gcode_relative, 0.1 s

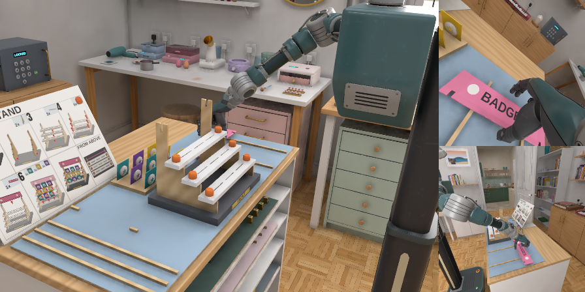R 593 -308 50, -1 0 -100, 100 0 -1, 80, tips 15 -1 125, 24 94 125, 7 94 125, -10 40 66, -21 39 60. Base. Camera -57 938 624, 41 -82 -40, -89 -46 4

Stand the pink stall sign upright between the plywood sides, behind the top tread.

G91 G1 X0.3 Y-0.2 Z-2.9
